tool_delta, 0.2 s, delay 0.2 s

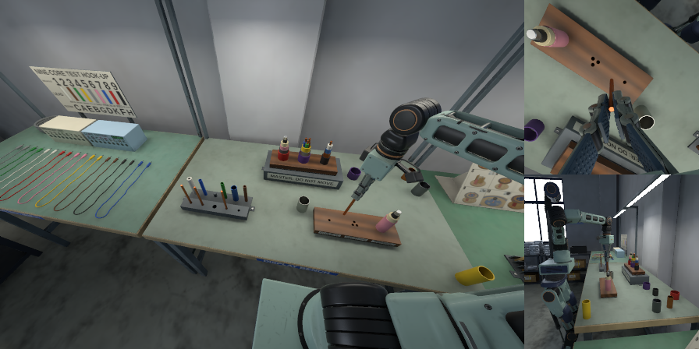R 322 474 344, -1 100 0, -77 -1 -64, 8. Base. Head 10 48. Camera 1554, 0 74 67, 100 0 0

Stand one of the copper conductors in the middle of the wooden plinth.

R540461503501501500492 E501500
